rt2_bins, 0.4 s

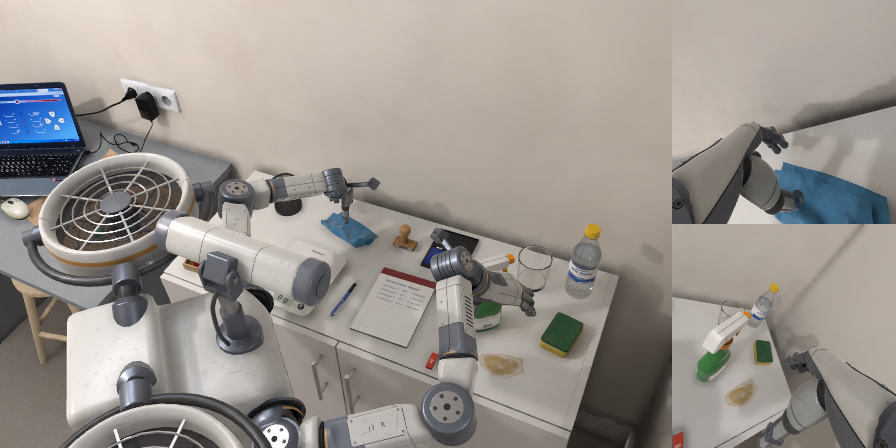R 531 9 232, 0 0 -100, 100 0 0, 96, tips 15 -12 123, 21 106 124, 4 106 125, -13 107 122, -28 104 102. L 388 605 39, -1 0 -100, -34 -94 0, 63, tips 15 -8 124, 24 -87 125, 6 -86 125, -10 -40 66, -21 -39 60. Camera 95 -703 1303, 14 70 -70, 95 -29 -10

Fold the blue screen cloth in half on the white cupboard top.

0 128 128 128 128 128 128 0 128 128 128 128 128 128 128 128 128 128 128 128 128 128 128 124 136 131 129 128 78 124 128 124 128 128 133 128 128 133 128 128 128 128 128 128 128
